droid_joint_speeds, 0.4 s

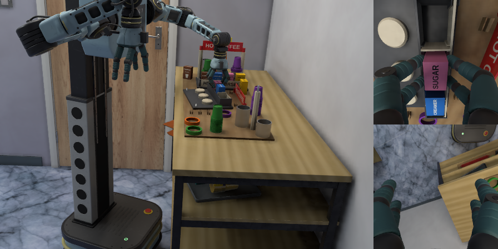R joints -47 80 73 124 99 -115 -63, 319 -411 309, 0 0 -100, 0 100 0, 112, tips 19 -66 131, 19 66 131, -19 66 131, -19 -66 131. L joints 39 78 -56 115 -106 79 65, 393 353 79, 0 1 -100, 87 50 1, 27, tips 19 21 131, 19 -22 131, -19 -22 131, -19 22 131. Torso joints 776. Base. Camera 857 -1428 619, -30 87 -39, 94 35 6

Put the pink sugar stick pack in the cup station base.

[0.00, 0.00, 0.00, 0.00, 0.00, 0.00, 0.00, 0.00, 0.000, 0.000, 0.000, 0.000, 0.000, 0.000, 0.000, 0.000, 0.000, 0.000, 0.000, 0.000, 0.00, 0.00, 0.00, 0.00, 0.00, 0.00, 0.00, 0.64, 0.000, 0.040, 0.006, 0.000, -0.052, 0.010, 0.000, -0.052, 0.010, 0.000, 0.053, 0.010, 0.000, 0.000, 0.000, 0.000]
